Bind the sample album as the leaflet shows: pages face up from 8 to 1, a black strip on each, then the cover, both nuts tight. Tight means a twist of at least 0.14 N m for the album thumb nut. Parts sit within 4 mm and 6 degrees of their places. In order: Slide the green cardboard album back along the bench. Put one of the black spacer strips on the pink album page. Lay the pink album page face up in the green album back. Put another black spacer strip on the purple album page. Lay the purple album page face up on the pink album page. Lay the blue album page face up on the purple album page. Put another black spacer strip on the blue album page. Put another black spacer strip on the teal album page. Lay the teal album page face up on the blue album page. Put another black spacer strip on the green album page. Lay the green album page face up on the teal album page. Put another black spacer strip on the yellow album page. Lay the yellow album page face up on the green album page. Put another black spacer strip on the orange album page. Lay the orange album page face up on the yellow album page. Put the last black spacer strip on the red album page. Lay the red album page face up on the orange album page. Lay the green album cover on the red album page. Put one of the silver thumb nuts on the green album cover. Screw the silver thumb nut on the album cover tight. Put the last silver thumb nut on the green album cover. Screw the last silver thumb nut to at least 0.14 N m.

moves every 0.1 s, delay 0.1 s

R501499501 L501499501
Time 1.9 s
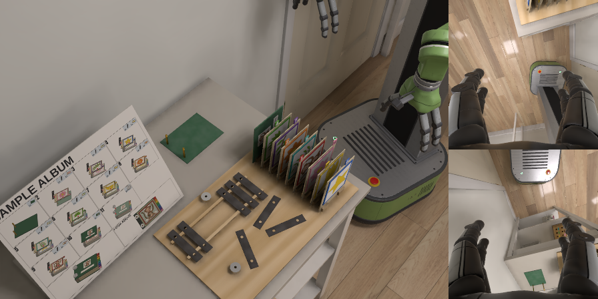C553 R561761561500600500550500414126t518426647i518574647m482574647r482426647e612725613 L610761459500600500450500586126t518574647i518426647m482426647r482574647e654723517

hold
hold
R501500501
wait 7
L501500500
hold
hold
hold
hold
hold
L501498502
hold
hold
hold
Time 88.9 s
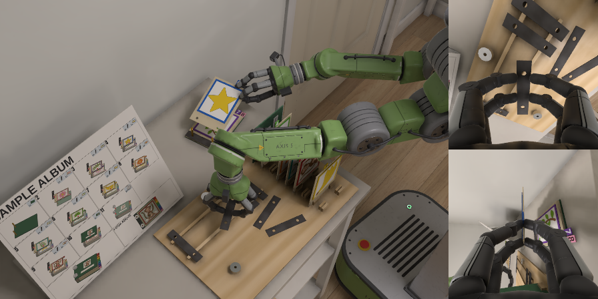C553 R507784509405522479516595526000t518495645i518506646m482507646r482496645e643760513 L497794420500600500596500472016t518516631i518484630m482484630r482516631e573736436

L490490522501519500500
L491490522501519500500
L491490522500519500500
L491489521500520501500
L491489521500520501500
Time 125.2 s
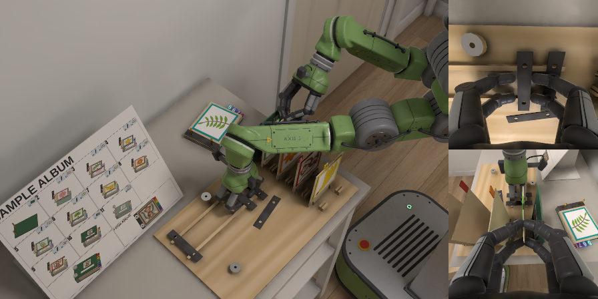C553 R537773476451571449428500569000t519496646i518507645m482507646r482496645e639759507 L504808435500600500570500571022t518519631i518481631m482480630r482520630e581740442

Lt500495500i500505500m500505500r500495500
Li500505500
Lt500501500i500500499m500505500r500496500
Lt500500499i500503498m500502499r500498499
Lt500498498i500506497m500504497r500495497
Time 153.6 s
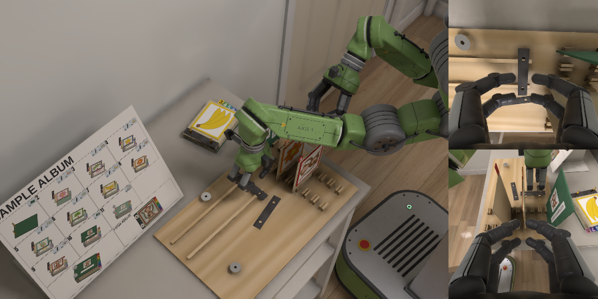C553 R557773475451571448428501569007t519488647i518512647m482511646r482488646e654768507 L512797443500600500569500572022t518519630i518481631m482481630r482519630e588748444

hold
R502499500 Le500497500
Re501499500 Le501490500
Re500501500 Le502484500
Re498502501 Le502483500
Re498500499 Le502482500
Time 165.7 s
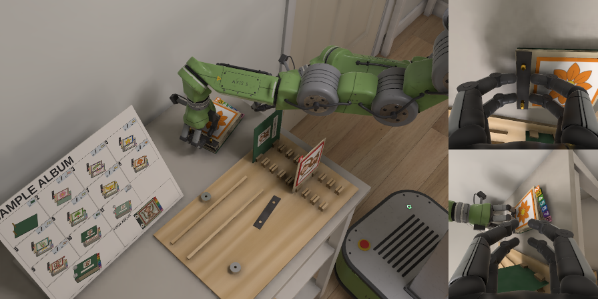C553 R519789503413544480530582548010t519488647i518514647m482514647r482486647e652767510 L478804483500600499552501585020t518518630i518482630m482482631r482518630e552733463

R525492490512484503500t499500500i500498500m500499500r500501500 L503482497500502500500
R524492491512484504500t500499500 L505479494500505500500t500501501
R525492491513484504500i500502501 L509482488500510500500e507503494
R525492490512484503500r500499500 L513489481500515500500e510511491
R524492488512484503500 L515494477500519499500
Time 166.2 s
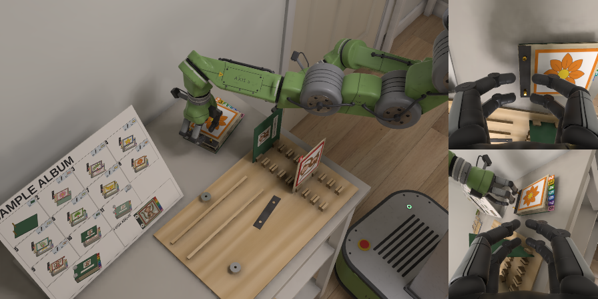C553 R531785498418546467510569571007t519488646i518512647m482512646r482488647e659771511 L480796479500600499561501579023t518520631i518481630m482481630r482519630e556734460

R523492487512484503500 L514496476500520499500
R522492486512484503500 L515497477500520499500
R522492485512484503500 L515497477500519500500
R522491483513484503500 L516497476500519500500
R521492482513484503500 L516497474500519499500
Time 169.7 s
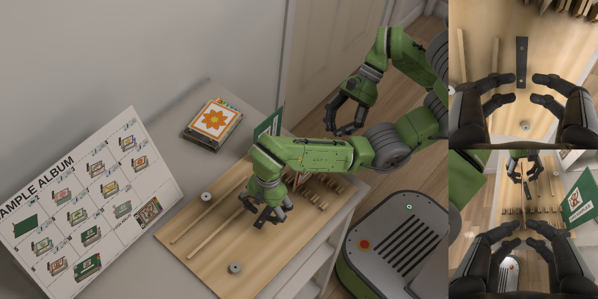C553 R567773464452571449429502570007t519488646i518512647m482512646r482488646e661772504 L520799419501600500584499446023t518520631i518481630m482481630r482519630e591757438

hold
Le503493501
Re500500500 Le504485501
Le506480501
Re500500500 Le505479501
Le505478502
Re499500501 Le504477501
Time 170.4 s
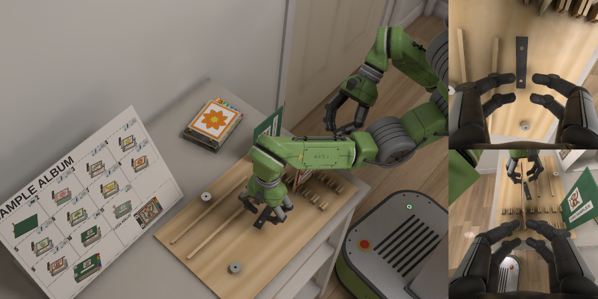C553 R567773464452571449429502570007t519488646i518512647m482512646r482488646e661771504 L520799419501600500584499446023t518520631i518481630m482481630r482519630e593749438

Le504476502
Re500500500 Le503476501
hold
hold
hold
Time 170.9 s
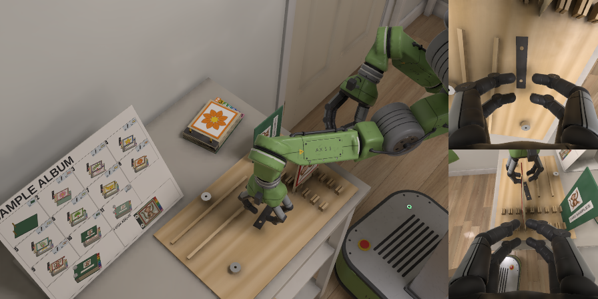C553 R567773464452571449429502570007t519488646i518512647m482512646r482488646e661772504 L520799419501600500584499446023t518520631i518481630m482481630r482519630e594741439

R499499498
R496498495 L501500500
R492497490500500501500 L501502500
R489496487 L500506500
R487497485e493497496 L499512499500501501500e499511500
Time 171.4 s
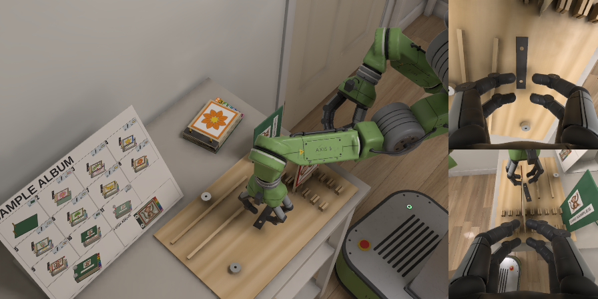C553 R564772462452571449428502570007t519488646i518512647m482512646r482488646e658770502 L520800419501600500584499446023t518520631i518481630m482481630r482519630e594741439

R488498486 L499517499
R490501488 L499518499
R493504492 L499516500499500501500
R496505494500500501500 L501513500
R499504496t500502500i500497500m500497500r500502500 L501508500t500496500i500503500m500503500r500498500
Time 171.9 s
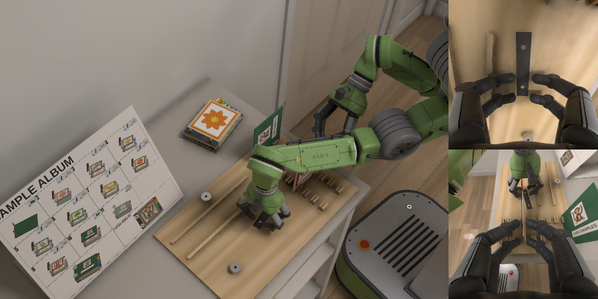C553 R559773456452571449428502570007t519488646i518512647m482512646r482488646e654768500 L519807419500600500583500445023t518520631i518481630m482481630r482519630e594746439

R500503497t500505500i500495500m500495500r500505500 L502504500t500494500i500505500m500505500r500495500
Ri500495500m500495500 Lm500505500
Rt500505500i500495500m500495500r500505500 L501501500t500497500i500504500m500504500r500496500
Rt500505497i500491496m500491496r500508496 Lt500500499i500503499m500502499r500498499
Rt500518490i500473484m500473484r500525485 Lt500498498i500506497m500506497r500495497
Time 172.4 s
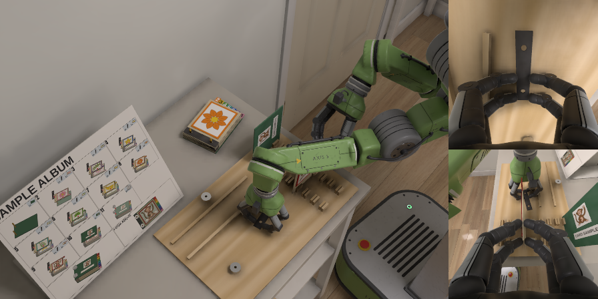C553 R558774455451571449428501570000t519492647i518508647m482509647r482493647e654768500 L519809419500600499583500445016t518516631i518484631m482484631r482516631e594747439

Rt500528481i500460469m500460469r500538471 Lt500496497i500509495m500508495r500492495
Rt500531478i500458464m500457464r500541466 Li500508496
R502496500i500459465m500458465r500540467 L502498500
R502492501i500459466m500458466 L502494500
R503485502 L501485501
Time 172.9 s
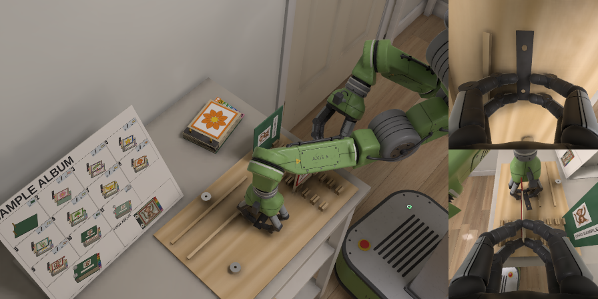C553 R558774455451571449428501570000t519494645i518505645m482506645r482495645e654768500 L519810419500600499583500445016t518516630i518484630m482484630r482517630e594747439

R506481505 L499478503500498500500
R516484515 L494478509500492500500e493494501
R526490525e505502505 L489481515500486500500e489496501
R532495532 L486484519500483500500e486495502
R533497535 L484485521501481500500
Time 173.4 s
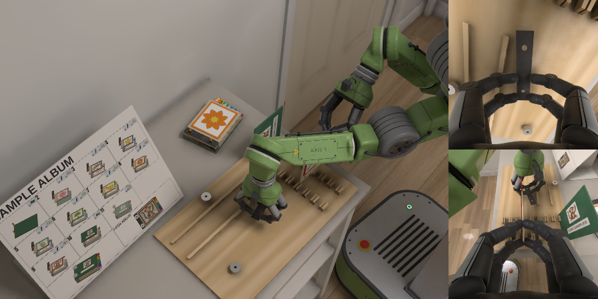C553 R565767462451571449429501570000t519495645i518505645m482506645r482495645e658770503 L515800423500600499590500457016t518516630i518484630m482484630r482517630e591743440

R530499536499501499500 L483485522501480500500
R523500538497502499500 L483485522501480500500
R512501541494505499500 L484486522500481500500e484492505
R501502544492507498500 L484486522500481501500e484495505
R489503547489510498500 L483486522500481501500
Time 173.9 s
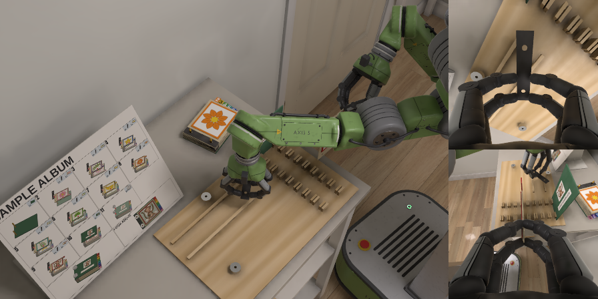C553 R576767482449568447432506573000t519495645i518505645m482506645r482495645e667774510 L507793434500600500599500490016t518516630i518484630m482484630r482516630e582738442

R481504549487512498500 L483485521501480501500
R477506549486513498500 L483486521501480500500
R476505546485513499500 L484486521500480500500
R476505542485513499500 L484485522500481500500
R475505537486514498500 L484486522500481501500
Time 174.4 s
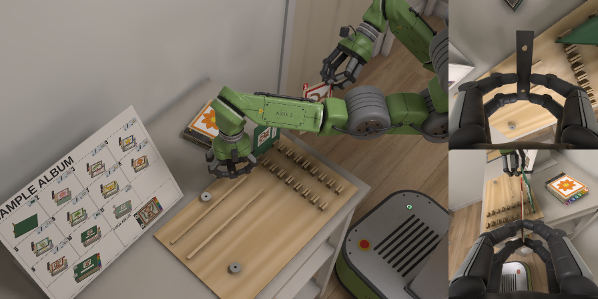C553 R566769504441558444447525581000t519495645i518505645m482506645r482495645e665772517 L498787445500600500598500522016t518516630i518484630m482484630r482516630e575732445

R474506530486514498500e495498507 L484485521501481501500e481491508
R474506522486514499500 L484485521501480501500e480492509
R473507514485514499500e496500503 L484486521500480500500e480494509
R472506507485514498500e495497500 L484486522500481500500e480492510
R472507500485514498500e497496499 L484485521500481501500e480491510
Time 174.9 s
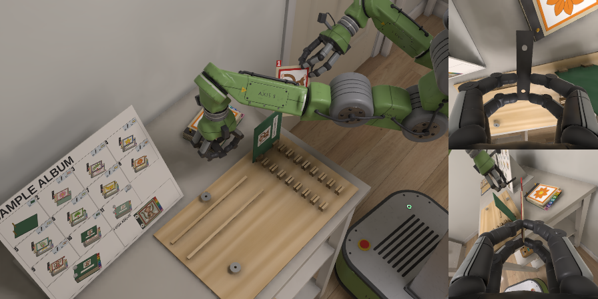C553 R552772519429545445468548581000t519495645i518505645m482506645r482495645e661771522 L489781456500600500584500554016t518516630i518484630m482484630r482516630e566727449

R472508494486514499500e498498496 L485486521501481501500e481490510
R472508490486514499500e500500495 L486487519501483501500e482492510
R471508488485514498500e497499495 L488488517500485501500e484493509
R470508486485514498500 L490490514500487501500e487492508
R470507486485514498500r500539469e494499495 L492492511500490501500e489492506
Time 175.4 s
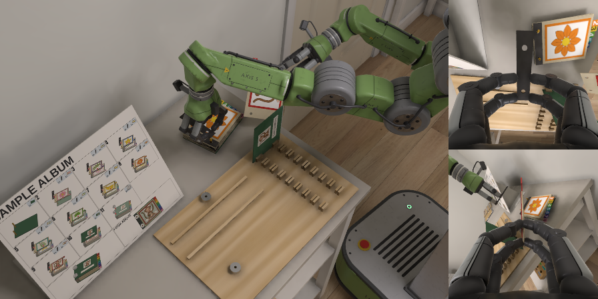C553 R536775517419534453488570571000t519495645i518506645m482506645r482495645e658769520 L481774466500600500563500578016t518516630i518484630m482484630r482516630e557722454

R471507486485514499500e489494491 L495494508500493500500e491495505
R472507486485514499500e487492491 L498495505500495500500e493499503
R472508487486514498500e485491491 L500496502e496502502
R473509488486513498500e483491492 L501498501501499501500e497504501
R475507490487512499500e482490492
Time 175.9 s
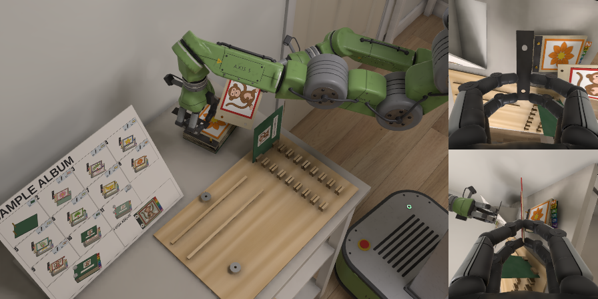C553 R520780512410526466506586550000t519495645i518505645m482506645r482495645e652767516 L478772470501600500553500585016t518516630i518484630m482484630r482516630e553720457

R478507492489511499500e483489493
R481506493491509499500e483489494
R485505495492508499500e485490495
R490503496494506499500e489492496
R494501497496504499500e492494497
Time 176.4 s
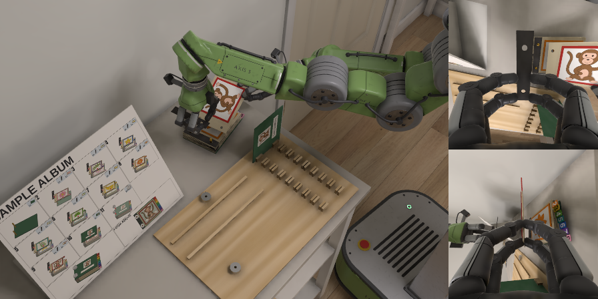C553 R508784509405522477515594531000t519495645i518505645m482506645r482495645e644762514 L477772470500600501553500585016t518516630i518484630m482484630r482516630e553721456

R498500498
R500499498
hold
hold
hold
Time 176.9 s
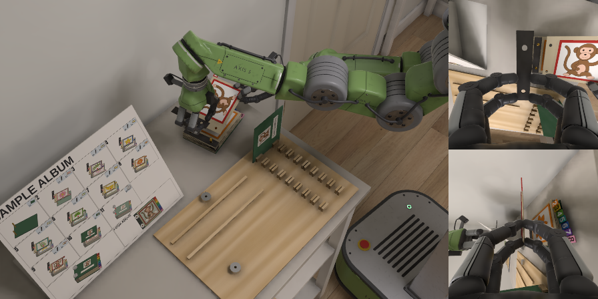C553 R506784508405523480517595527000t519495645i518506645m482506645r482495645e642760513 L477772470500600501553499585016t518516630i518484630m482484630r482516630e553721456

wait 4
R500500498500500501500 L502501500
R499502496500500502500 L501503501499500500500
R497504492 L501509502
R496506490501500502500 L501515504
R496505489 L501523506500499499500
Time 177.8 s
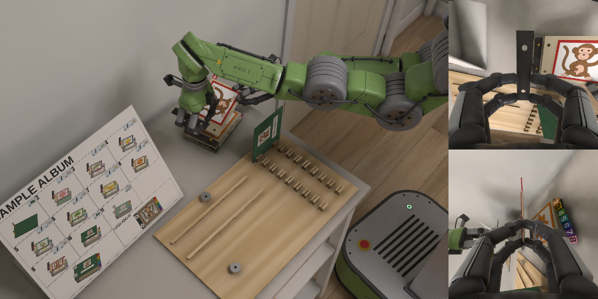C553 R504786506404521480515595527000t519495645i518506645m482506645r482495645e640759512 L477775471500600500553500585016t518516630i518484630m482484630r482516630e553723457

R497505491500500501500 L501529507
R498504494 L500531508
R500504498 L500530508499500500500
R502505500 L500525507
R502505500 L501520505
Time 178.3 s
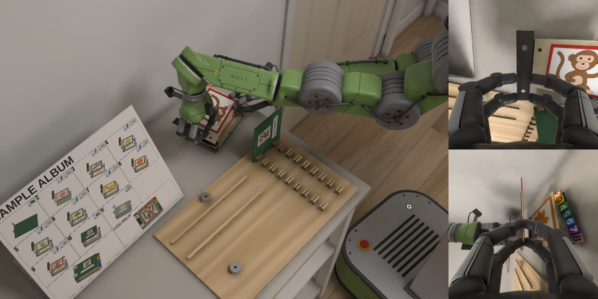C553 R502789503404520480514595527000t519495645i518506645m482506645r482495645e637757511 L477788474502600499552500586016t518516630i518484630m482484630r482516630e552727459

R503506500 L502512503
R502505499 L502505501
R502504500
R502501500
L502499500
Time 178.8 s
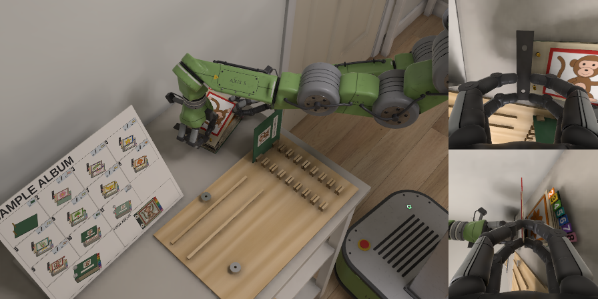C553 R502793503404520480514595527000t519495645i518506645m482506645r482495645e636756511 L476795476502600499552500585016t518516630i518484630m482484630r482516630e551729460

Ri500458465
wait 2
Rt500516491i500475485m500476486r500523487 L503500501
R502499499501500499500t500501500i500499500m500499500r500501500 L505501502
Rt500499500i500501500m500501500r500499500 L509503505
R502498499t500499500i500501500m500501500r500499500 L512504506
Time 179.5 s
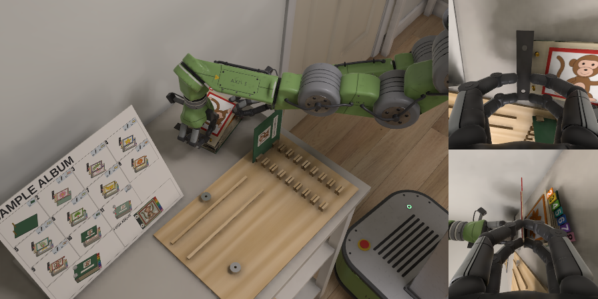C553 R502793503404520480514595527000t519494646i518508646m482508646r482493646e636756511 L477795477501600499552500586016t518516630i518484630m482484630r482516630e553731460

Rt500498499i500500499m500501499r500499499 L514506507500500501500
Rt500498499i500501499m500502499r500498499 L513506506
R502498500500500499500t500492500i500508499m500507500r500492500 L509507504
R503499500501500497500t500493501i500509500m500507501r500490501 L504506502
R503500499502500494500t500494501i500507501m500506501r500493501 L502505500
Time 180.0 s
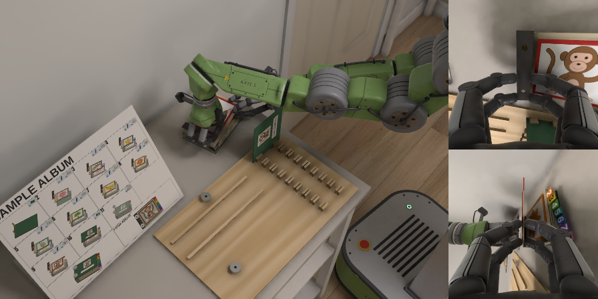C553 R502793503404521480515595528005t519489645i518511646m482511645r482490645e636756511 L482799479500600499552501586016t518516630i518484630m482484630r482516630e557734461

R502500499503502491500i500502501e500500498 L502504499
R502500501503503489500t500499501 L502503499
R506501503503503488500 L502503500
R510501504503503489500 L502502500
R516499505503503492500 L502502500
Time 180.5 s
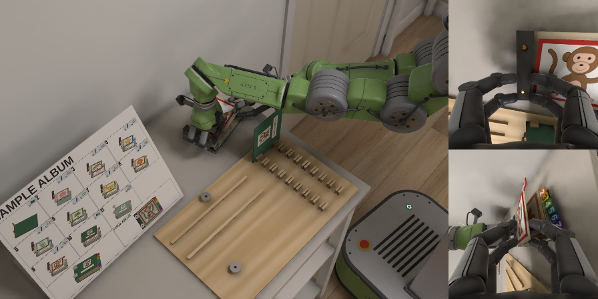C553 R504795503409539484532589531017t519484647i518517647m482517646r482483646e638757510 L482802479501600499552501586016t518516630i518484630m482484630r482516630e557736461

R520493505t500499500 L502501500
R521487503502498500500 L502500500
R519482501504494501500t500502500i500498500m500498500r500501500 L502501500t500497498i500506497m500506497r500493496
R515484498508490502500t500505500i500495500m500495500r500504500 Lt500499499i500502499m500502499r500497499
R513489497511487502500 Lt500501500i500499500m500499500r500501500
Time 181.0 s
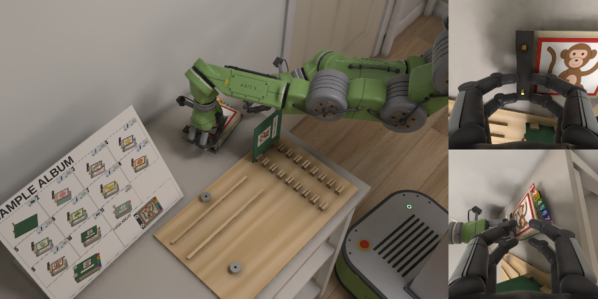C553 R512790505411543485536586536017t519483647i518517647m482516646r482483646e645763510 L482802479501600499552501586016t518516630i518484630m482484630r482516630e557736461

R512493496512485503500m500497500r500504500 L501498500
R512493495512484503500t500505498i500493497m500493497r500506498 L501494499t500503500i500498500m500498500r500503500
R512493495512485503500t499500500i500499500m500499500r500502500 L503486494500499500500i500497500m500497500e501499497
R512493496512485503500t500499501m500501501r500500501 L505480487500497500500e503499493
R512493496512484503500t500498501 L507484471500494500500
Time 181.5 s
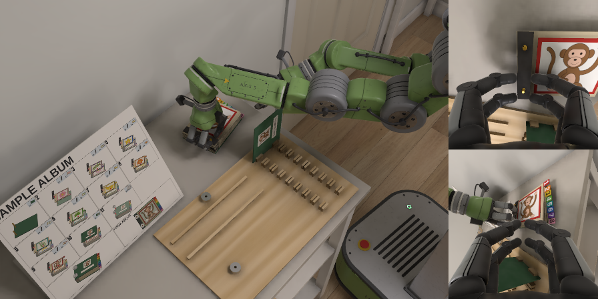C553 R518787503415544472520577560003t519490646i518510645m482509645r482489645e649765512 L482800479501600499551501586020t518519630i518482630m482482630r482519630e557736460

R511492496512484503500 L509492455500491500500
R511493496512485503500 L512499445500489500500
R510494496512485503500 L512500443500488500500
R510495497512485502500 L512501443500487500500
R509494498512485502500 L512500444500488500500
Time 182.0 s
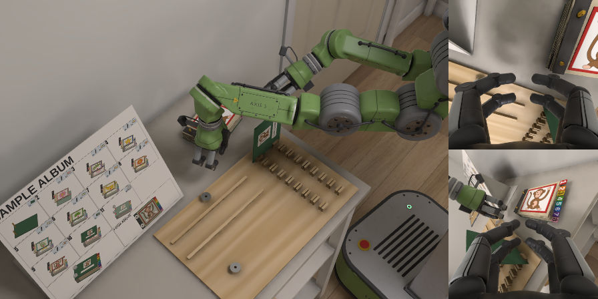C553 R523784500422547460497562578007t518488647i518511647m482511647r482488647e649765514 L487797457500600500537500593022t518520630i518481630m482481630r482519630e564738450

R508494499512485503500 L512500444500488500500
R507494499512485503500e494495503 L512500444499488500500e505506478
R508496498512485502500 L512500443499488500500
R507495498512484502500 L512500443500488500500
R507494498512484503500 L511500444500488500500
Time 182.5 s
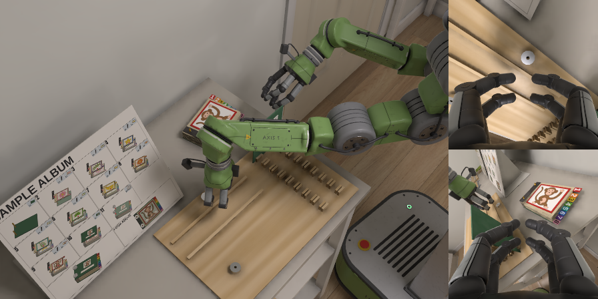C553 R527782499431554452473543586007t518488647i518511647m482511647r482488647e645763516 L492797427500600500516500599022t518520630i518481630m482481630r482519630e568741438

R507495498512485503500 L512500445499488500500
R507495499512485502500 L512500445499488500500
R507494498512485502500 L511499447499489500500
R509494497512485502500 L510500452500490500500
R512493494512486503500 L509500458500491500500
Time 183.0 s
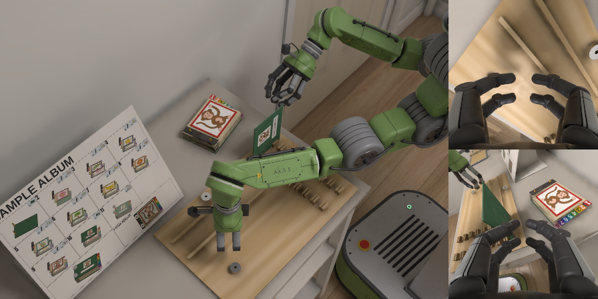C553 R531780498444563447446521582007t518488647i518511647m482511647r482488647e640759517 L497798396500600500493500600022t518520630i518481630m482481630r482519630e569739424

R516488490511487503500 L508499468499493501500
R521486485509489502500 L506498478499495501500
R519486485507491501500 L504499488e498502494
R515491489505494500500 L503499494e498502497
R509494494503496500500 Le498501499
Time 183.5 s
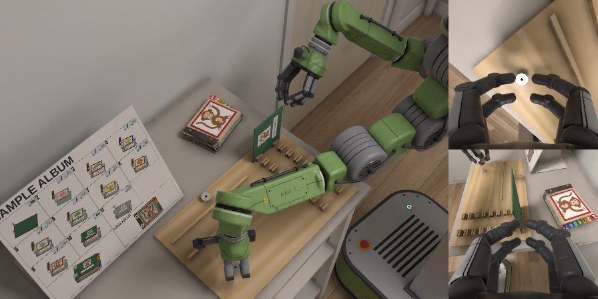C553 R539774492451570448430505572007t518488647i518511647m482512647r482488647e641760515 L500798384500600500484500599022t518520630i518481630m482481630r482519630e568739419

R505496496
hold
hold
hold
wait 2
L502502500
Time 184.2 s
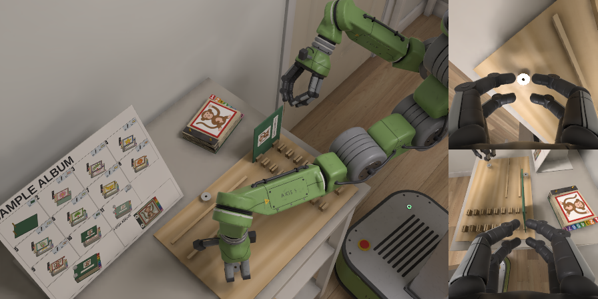C553 R541773491453571448429504570007t518488647i518511647m482512647r482488647e641760514 L500798383500600500484500599022t518520630i518481630m482481630r482519630e568739419

L503507500
R499499498 L504514501
R497498495 L505518501
R492497490 L504518501
R488496487 L503514500
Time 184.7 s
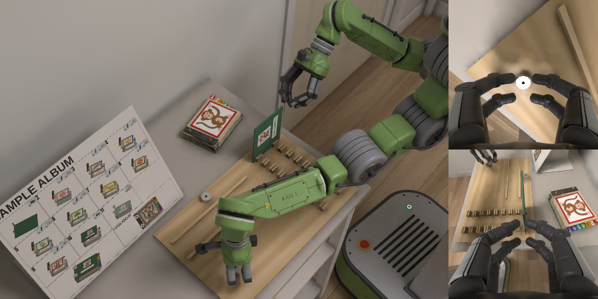C553 R539773489453571448429504570007t518488647i518511647m482512647r482488647e639759514 L501805384500600500484500599022t518520630i518481630m482481630r482519630e569742420

R487497485 L502511500
R488498485 L502508500t500496500i500502500m500502500r500498500
R491501489 L501504500t500494500i500505500m500504500r500495500
R493503492 L502501500
R496505494 Lt500497500i500505500m500504500r500495500
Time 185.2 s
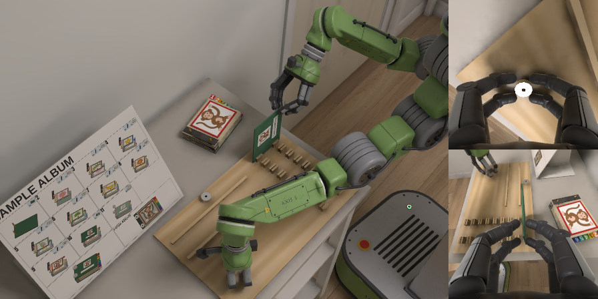C553 R533773483453571448428504570007t518488647i518511647m482512647r482488647e635755511 L501809384500600500484500599015t518515630i518484630m482483630r482516630e570743420

R498504495t500503500i500497500m500497500r500503500 Lt500498500i500505500m500504500r500495500
R500502498t500505500i500495500m500495500r500505500 L501499500t500498500i500505500m500504500r500495500
R500501499t500505500i500495500m500495500r500505500 Lt500497500i500505500m500504500r500495500
Rt500505500i500495500m500497500r500505500 Lt500497500i500505500m500504500r500495500
Rt500507497i500491496m500489495r500509496 Lt500496500i500505500m500504500r500495500
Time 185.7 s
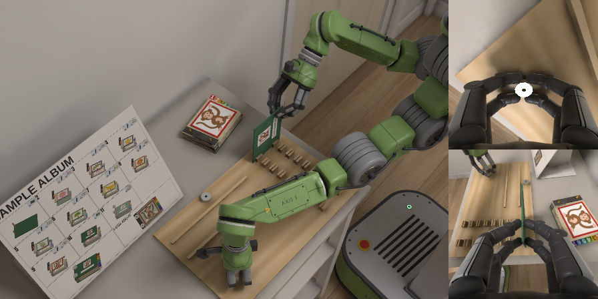C553 R531775481453571448429504570000t518492647i518508647m482509647r482492647e634754510 L501809384500600500484500599004t518511630i518491630m482489630r482509630e570743420

Rt500519488i500473483m500471482r500527483 Lt500501500i500499500m500504500r500495500
Rt500530479i500459468m500458467r500539469 Lm500504500r500499500
Rt500532477i500457464m500456463r500542465 Lt500500499i500501500m500501500r500499500
R502499500t500531478i500458465m500457464r500541466 Lt500497499i500505498m500503498r500496498
R502497500m500457465r500540467 L502498500t500496498i500507497m500503497r500495497
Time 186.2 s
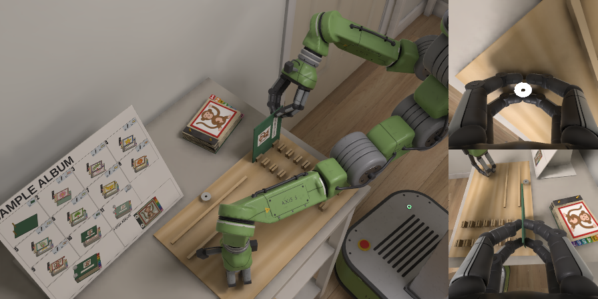C553 R531775481453571448429504570000t518494646i518506646m482507646r482495645e634754510 L501809384500600500484500599003t518511630i518492631m482492631r482506631e570743420

R502495500 L502495500m500504497r500495497
R503489501 L501489501t500497499i500505498m500505498r500494497
R504483503 L501482501m500505498
R510481510 L499478509500502500500t500497499
R520486520499500500500 L496478522500505500500i500505498
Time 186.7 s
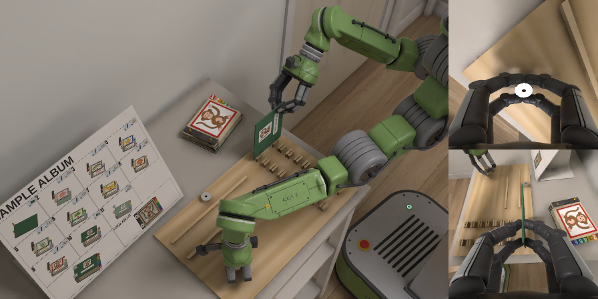C553 R533769483453571448429504570000t518494645i518506646m482507646r482495645e634754511 L501803385500600500485500599000t518508630i518495630m482493630r482505630e570741420

R529492529 L493479535500507500500t500497499
R534496534 L491480543500509500500t500496498i500506497m500506497r500493496
R534497535 L489481547500510499500i500507496m500507496r500492496
R533499534 L489482548501511499500t500495498m500508496r500491495
R519499530497502499500 L489483547501511500500e494494518
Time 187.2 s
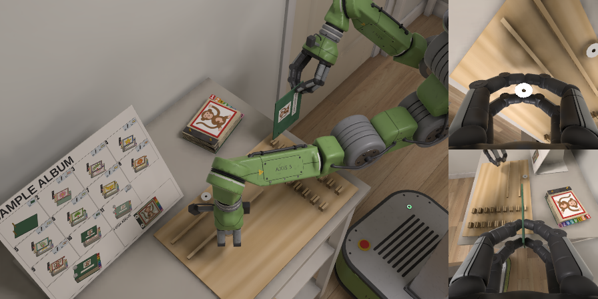C553 R547767497452570447429504570000t518494645i518506646m482507646r482495645e642760517 L496794404500600499499501600000t518508630i518496630m482493630r482504630e570739428

R498501525493506498500 L489482547501511500500e494494518
R483502518489509498500e495495507 L488481547500511500500t500495497i500508495e491493518
R481503511487511498500 L488482548500511500500i500507496m500509496
R484504507486513498500 L489482548501510500500t500497498i500506497m500507497r500492496
R488505504486514499500 L490482547501510500500t500498499i500505498r500494497
